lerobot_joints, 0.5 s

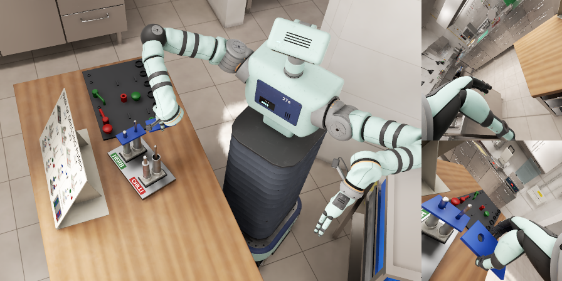R joints 105 73 -100 115 -132 143 -58, 374 -315 205, -5 -1 -100, -49 -87 3, 47, tips 13 9 105, 17 68 105, 3 69 105. L joints 15 115 12 113 125 -80 56, 418 375 365, 0 0 -100, -100 0 0, 81, tips 13 10 103, 18 -89 104, 3 -90 105. Torso joints 288. Base. Camera 1137 425 1544, -49 -33 -81, -62 78 6
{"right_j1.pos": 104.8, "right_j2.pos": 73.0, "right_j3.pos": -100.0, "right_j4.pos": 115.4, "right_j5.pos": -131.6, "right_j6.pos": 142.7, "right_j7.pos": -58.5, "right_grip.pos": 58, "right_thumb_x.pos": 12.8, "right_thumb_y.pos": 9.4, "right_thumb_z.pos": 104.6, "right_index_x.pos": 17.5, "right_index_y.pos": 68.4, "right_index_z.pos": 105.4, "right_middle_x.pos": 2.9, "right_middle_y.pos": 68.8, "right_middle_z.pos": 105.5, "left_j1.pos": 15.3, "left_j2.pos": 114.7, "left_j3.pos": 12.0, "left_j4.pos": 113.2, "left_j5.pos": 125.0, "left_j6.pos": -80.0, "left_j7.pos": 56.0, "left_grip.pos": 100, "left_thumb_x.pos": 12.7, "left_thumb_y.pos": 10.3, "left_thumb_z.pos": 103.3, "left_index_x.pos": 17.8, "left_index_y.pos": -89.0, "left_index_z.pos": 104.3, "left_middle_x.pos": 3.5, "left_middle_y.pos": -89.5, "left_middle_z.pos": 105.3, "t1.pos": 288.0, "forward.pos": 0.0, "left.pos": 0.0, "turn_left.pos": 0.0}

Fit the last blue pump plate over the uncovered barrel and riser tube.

{"right_j1.pos": 112.3, "right_j2.pos": 56.8, "right_j3.pos": -104.2, "right_j4.pos": 94.5, "right_j5.pos": -131.8, "right_j6.pos": 137.7, "right_j7.pos": -74.4, "right_grip.pos": 40, "right_thumb_x.pos": 14.1, "right_thumb_y.pos": 31.4, "right_thumb_z.pos": 101.4, "right_index_x.pos": 17.7, "right_index_y.pos": 53.9, "right_index_z.pos": 103.3, "right_middle_x.pos": 3.2, "right_middle_y.pos": 60.6, "right_middle_z.pos": 104.1, "left_j1.pos": 15.5, "left_j2.pos": 114.6, "left_j3.pos": 12.1, "left_j4.pos": 113.2, "left_j5.pos": 125.0, "left_j6.pos": -80.2, "left_j7.pos": 56.1, "left_grip.pos": 100, "left_thumb_x.pos": 12.7, "left_thumb_y.pos": 10.3, "left_thumb_z.pos": 103.3, "left_index_x.pos": 17.8, "left_index_y.pos": -89.0, "left_index_z.pos": 104.3, "left_middle_x.pos": 3.5, "left_middle_y.pos": -89.5, "left_middle_z.pos": 105.3, "t1.pos": 287.7, "forward.pos": 0.0, "left.pos": 0.0, "turn_left.pos": 0.0}
